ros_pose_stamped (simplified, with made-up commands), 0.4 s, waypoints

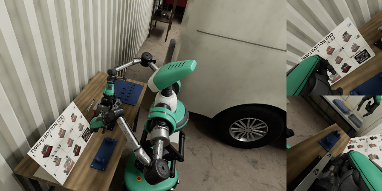R 449 -34 179, 1 -1 -100, -18 98 -1, 2, tips 19 34 106, 18 57 107, 7 45 63, -10 43 56, -22 41 51. L 380 340 281, 0 1 -100, -100 1 0, 22, tips 15 -21 124, 15 -73 125, 6 -43 74, -10 -40 66, -21 -39 60. Base. Camera 96 935 1112, 9 -77 -63, -96 -23 14
right_pose: {position: {x: 0.4494, y: -0.0340, z: 0.1791}, orientation: {x: -0.091, y: 0.996, z: -0.007, w: 0.003}}
right_gripper: {position: 0.0017}
right_thumb: {thumb_x: 0.0189, thumb_y: 0.0345, thumb_z: 0.1064}
right_index: {index_x: 0.0185, index_y: 0.0574, index_z: 0.1072}
right_middle: {middle_x: 0.0067, middle_y: 0.0450, middle_z: 0.0629}
right_ring: {ring_x: -0.0097, ring_y: 0.0427, ring_z: 0.0559}
right_little: {little_x: -0.0217, little_y: 0.0413, little_z: 0.0509}
left_pose: {position: {x: 0.3799, y: 0.3398, z: 0.2813}, orientation: {x: -0.703, y: 0.711, z: 0.004, w: 0.001}}
left_gripper: {position: 0.0222}
left_thumb: {thumb_x: 0.0154, thumb_y: -0.0207, thumb_z: 0.1238}
left_index: {index_x: 0.0153, index_y: -0.0725, index_z: 0.1252}
left_middle: {middle_x: 0.0062, middle_y: -0.0434, middle_z: 0.0741}
left_ring: {ring_x: -0.0100, ring_y: -0.0398, ring_z: 0.0660}
left_little: {little_x: -0.0213, little_y: -0.0388, little_z: 0.0598}
base: {forward: 0.0000, left: 0.0000, turn_left: 0.000}

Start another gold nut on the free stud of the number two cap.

right_pose: {position: {x: 0.4498, y: -0.0356, z: 0.1786}, orientation: {x: 0.264, y: 0.965, z: -0.005, w: 0.001}}
right_gripper: {position: 0.0000}
right_thumb: {thumb_x: 0.0194, thumb_y: 0.0509, thumb_z: 0.0972}
right_index: {index_x: 0.0224, index_y: 0.0415, index_z: 0.0967}
right_middle: {middle_x: 0.0067, middle_y: 0.0451, middle_z: 0.0628}
right_ring: {ring_x: -0.0099, ring_y: 0.0429, ring_z: 0.0557}
right_little: {little_x: -0.0214, little_y: 0.0418, little_z: 0.0512}
left_pose: {position: {x: 0.3806, y: 0.3398, z: 0.2816}, orientation: {x: -0.703, y: 0.711, z: 0.004, w: 0.001}}
left_thumb: {thumb_x: 0.0155, thumb_y: -0.0207, thumb_z: 0.1238}
left_index: {index_x: 0.0152, index_y: -0.0729, index_z: 0.1251}
left_middle: {middle_x: 0.0060, middle_y: -0.0436, middle_z: 0.0734}
left_ring: {ring_x: -0.0100, ring_y: -0.0397, ring_z: 0.0660}
left_little: {little_x: -0.0210, little_y: -0.0388, little_z: 0.0599}
base: {forward: -0.0001, left: 0.0000, turn_left: 0.000}
